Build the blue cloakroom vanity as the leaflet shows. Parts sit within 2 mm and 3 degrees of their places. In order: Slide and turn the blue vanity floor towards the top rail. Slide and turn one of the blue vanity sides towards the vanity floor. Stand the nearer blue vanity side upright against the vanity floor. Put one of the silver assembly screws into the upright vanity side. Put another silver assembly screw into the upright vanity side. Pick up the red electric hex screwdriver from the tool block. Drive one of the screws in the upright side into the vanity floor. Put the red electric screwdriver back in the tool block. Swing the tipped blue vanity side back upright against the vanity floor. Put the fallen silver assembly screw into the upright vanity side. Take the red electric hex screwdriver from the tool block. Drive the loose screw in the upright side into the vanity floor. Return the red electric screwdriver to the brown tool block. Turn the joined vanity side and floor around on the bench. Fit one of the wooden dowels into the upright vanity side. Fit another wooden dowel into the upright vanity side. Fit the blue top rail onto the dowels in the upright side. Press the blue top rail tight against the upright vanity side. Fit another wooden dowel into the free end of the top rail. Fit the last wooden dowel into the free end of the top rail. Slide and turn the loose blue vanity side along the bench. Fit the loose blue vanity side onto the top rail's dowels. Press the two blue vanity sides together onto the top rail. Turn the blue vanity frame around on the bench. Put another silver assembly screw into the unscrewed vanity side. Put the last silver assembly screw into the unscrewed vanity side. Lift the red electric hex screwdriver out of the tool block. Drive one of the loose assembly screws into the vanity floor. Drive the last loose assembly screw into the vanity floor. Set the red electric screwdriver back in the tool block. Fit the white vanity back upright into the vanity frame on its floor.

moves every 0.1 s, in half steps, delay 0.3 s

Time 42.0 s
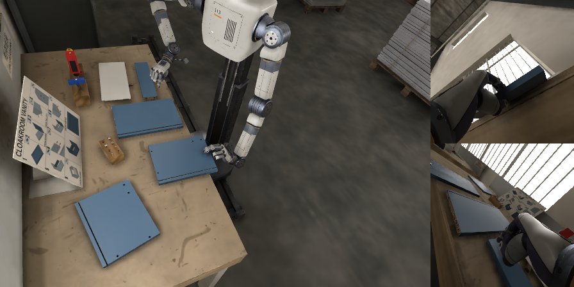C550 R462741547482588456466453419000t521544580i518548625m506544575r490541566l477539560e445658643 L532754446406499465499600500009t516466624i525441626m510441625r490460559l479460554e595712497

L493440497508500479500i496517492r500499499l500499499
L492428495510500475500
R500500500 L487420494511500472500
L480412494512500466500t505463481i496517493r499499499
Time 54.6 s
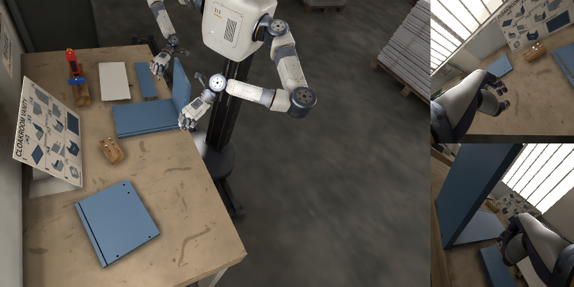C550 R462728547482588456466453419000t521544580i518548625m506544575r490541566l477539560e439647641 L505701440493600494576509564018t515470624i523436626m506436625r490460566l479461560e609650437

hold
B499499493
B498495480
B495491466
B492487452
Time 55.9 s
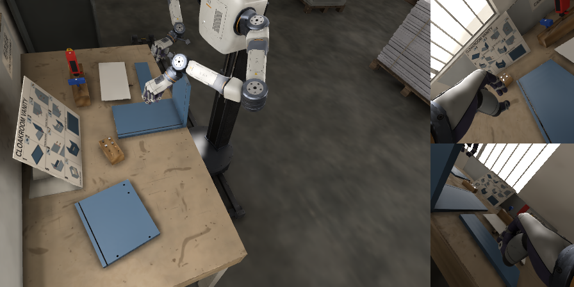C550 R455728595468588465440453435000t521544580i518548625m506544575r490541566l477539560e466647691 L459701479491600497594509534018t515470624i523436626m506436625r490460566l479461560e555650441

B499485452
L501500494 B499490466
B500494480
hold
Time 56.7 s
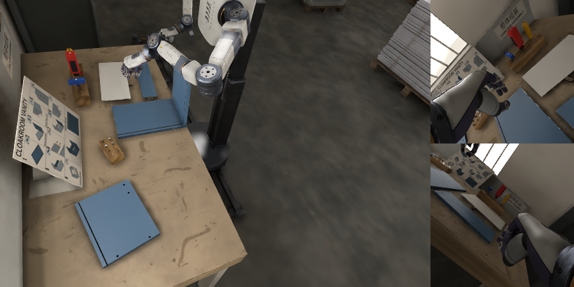C550 R456728623461588473428453449000t521544580i518548625m506544575r490541566l477539560e487647715 L436701509491600498599509513018t515470624i523436626m506436625r490460566l479461560e522650452

hold
hold
hold
hold
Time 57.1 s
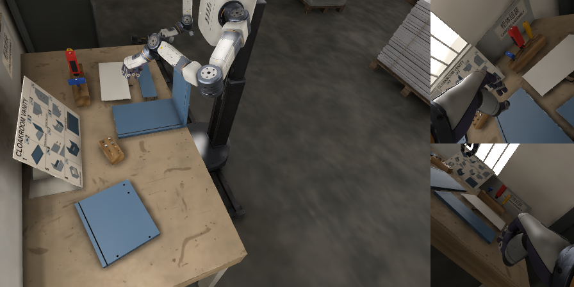C550 R456728623461588473428453449000t521544580i518548625m506544575r490541566l477539560e487647715 L436701509491600498599509513018t515470624i523436626m506436625r490460566l479461560e522650452

hold
hold
R500504500 L500502500
R500516500e500514500 L500516500e500514500
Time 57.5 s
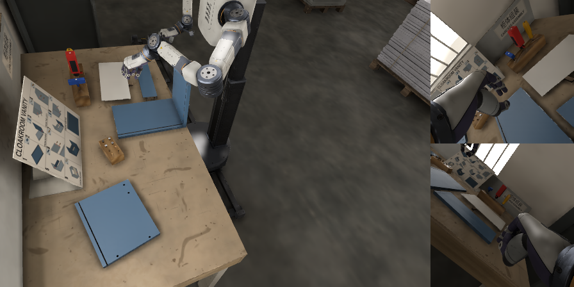C550 R456728623461588473428453449000t521544580i518548625m506544575r490541566l477539560e487647715 L436701509491600498599509513018t515470624i523436626m506436625r490460566l479461560e522650452

R500532500e500532500 L500534500e500532500
R500546500e500546500 L500548500e500546500
R500550500e503550501 L500550500e500548500
R500544500e498544501 L500544500e500546500
R500532500e496532500 L500530500e500536500
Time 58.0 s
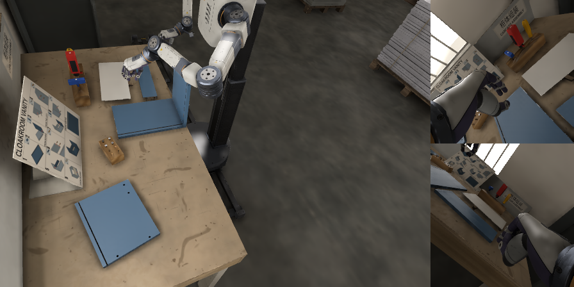C550 R456733623461588473428453449000t521544580i518548625m506544575r490541566l477539560e488653715 L436705509491600498599509513018t515470624i523436626m506436625r490460566l479461560e522656452

L500512500
hold
L500500500
hold
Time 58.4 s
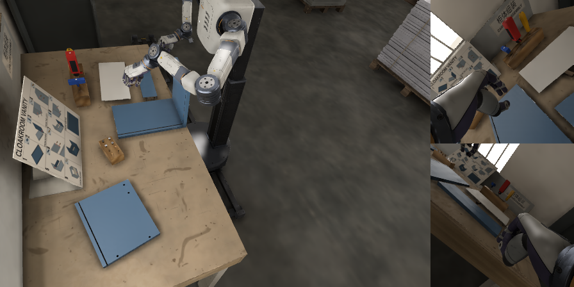C550 R456740623461588473428453449000t521544580i518548625m506544575r490541566l477539560e487660715 L436713509491600498599509513018t515470624i523436626m506436625r490460566l479461560e522663452

hold
hold
Lt500503501i500497501m500501499
Lt500513502i499485502m499511490
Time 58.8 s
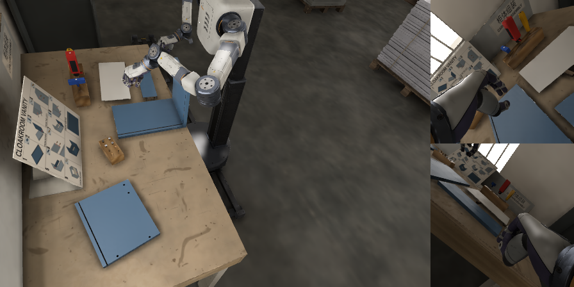C550 R456740623461588473428453449000t521544580i518548625m506544575r490541566l477539560e487660715 L436713509491600498599509513019t515470624i523436626m506436625r490460566l479461560e522662452

Lt500528501i496471501m499521472
Lt500535498i496467498m500518458
Lt500529497i494474496m501507464
Li495487497m501500482
Lm500500495
Lm500499496
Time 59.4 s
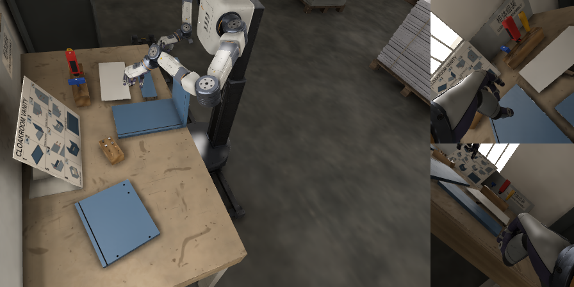C550 R456740623461588473428453449000t521544580i518548625m506544575r490541566l477539560e487660715 L436713509491600498599509513056t515501625i520403626m506458588r490460566l479461560e522663452

hold
Lm500499498
hold
R501500494 L498502494t500488501i499512501
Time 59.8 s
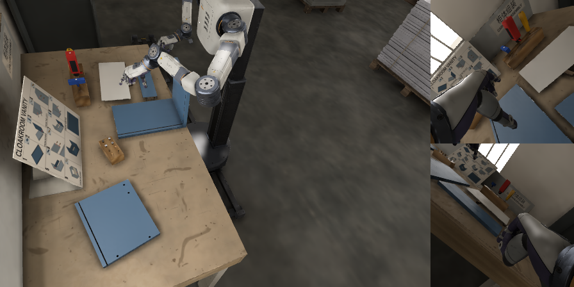C550 R456740623461588473428453449000t521544580i518548625m506544575r490541566l477539560e487660715 L436713509491600498599509513071t515512623i515395624m506457575r490460566l479461560e522663452

R502500477500494500500 L496508479500496500500t501484500i500516500
R505500452500490500500 L494516457500492500500t500486498i500514496
R506500423500484500500 L490526428500486500500t500490493i501513485
R509500402500480500500 L486532407500484500500t500488485i501512484
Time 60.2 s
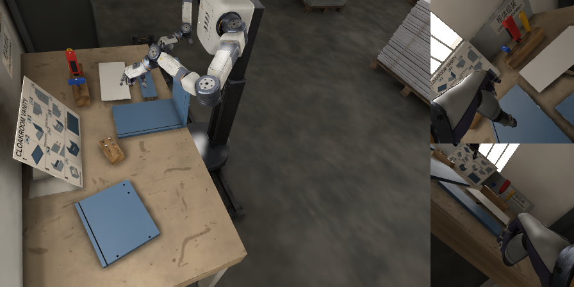C550 R457741621462588472429453448000t521544580i518548625m506544575r490541566l477539560e488661715 L436714508491600498599509514055t515501624i515407625m506456574r490460566l479461560e523663451

R509498390500476500500 L484536396500482500500t501490486i501510489
R510498389500476500500 L483536399500482500500t501489490i501510496
R510498389500476500500 L483538399500480500500t501488496i501511499e520500494
R510500389500476500500 L483536399501480502500t500492498i500502499l500500499e514498496
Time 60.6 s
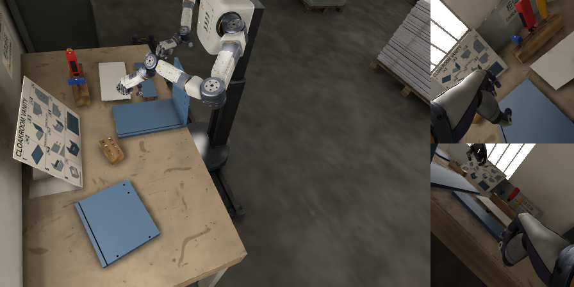C550 R458741603465588468436453439000t521544580i518548625m506544575r490541566l477539560e493677710 L433719491491600497597509524031t516485611i516423609m506456574r490460566l479461560e529663450

R509498390500476500500 L482536398500480500500t500501499i500499500l500500499e508498497
R510498392499476498500 L483534399498482501500t501494500i501504500l501500500
R510500392499476498500e444558419 L483534399498482501500t500498498i501510497m500500498r500500499l500500499
R510500392500476500500 L483536399498482501500t500503500i500501500m500501500l500500499
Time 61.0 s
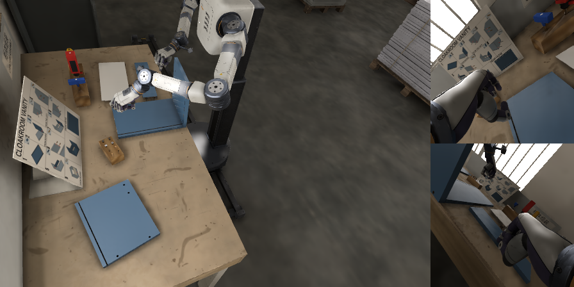C550 R460740580471588463447453430000t521544580i518548625m506544575r490541566l477539560e489695698 L429727471492600497592509537018t516476606i517430607m506456574r490460566l479461559e531663449

R509500390500476500500 L483536399500482500500t501498500i500501501r499500500l500500501
R508500398500478500500 L484534408500482500500t501497501m500500501r500500501l500500501
R507500417500482500500 L488526425500486500500
R505498445500488500500 L492518450498490501500t500499499i501503499
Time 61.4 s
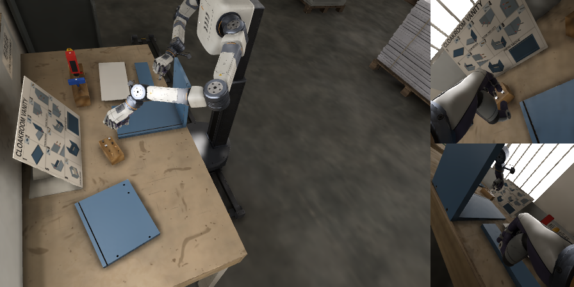C550 R462740558478588459459453422000t521544580i518548625m506544575r490541566l477539560e478706681 L426734450492600495587509548015t517476606i517434607m506457574r490460565l479461559e530665450

R503498475 L497506476t501491496i502510495m500500498r500500498l500500498
Lt500499500i500501500m500499500r499500500l501500500
Li499497501m500500501r500500501
Lr500500501l500500501
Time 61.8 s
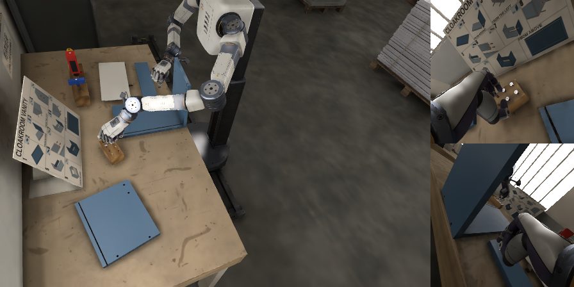C550 R463740545482588457466453418000t521544580i518548625m506544575r490541566l477539560e472710669 L424738439492600495583509555007t518470605i519439606m506457574r490460566l478461559e527666451

Lt500501501
hold
hold
R501500502
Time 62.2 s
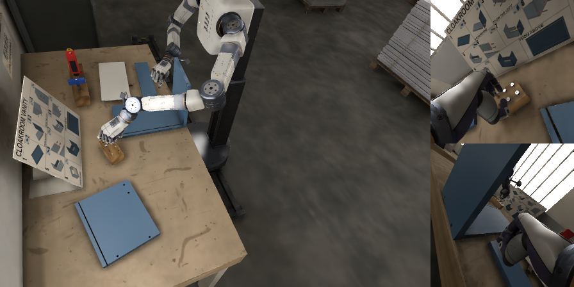C550 R463740546482588457466453418000t521544580i518548625m506544575r490541566l477539560e472710669 L424738439492600494583510555009t518470606i518436607m506457575r490460566l478461560e527666451

hold
R501500502
hold
hold
L500514500
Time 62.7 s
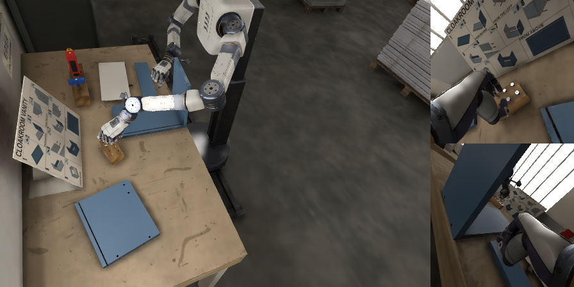C550 R463740546482588457466453418000t521544580i518548625m506544575r490541566l477539560e472710670 L424738439492600494583510555008t518470607i518436607m506457575r490460566l478461560e527666451

L502528499
L502536499503500501500e492512505
L502530499e493508504
L500526500e493508504
L501522502e493510504
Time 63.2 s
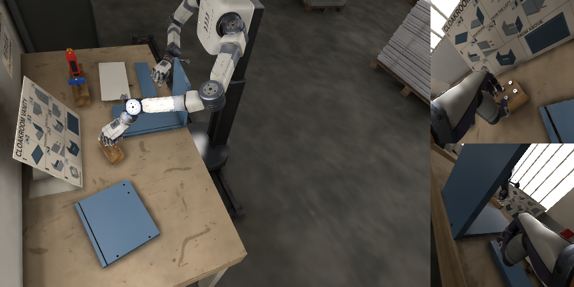C550 R463740546482588457466453418000t521544580i518548625m506544575r490541566l477539560e472710670 L424742439492600495583509555008t518470607i518436607m506457575r490460566l478461560e527668452

L500516500
Li500499502
hold
Li499498503
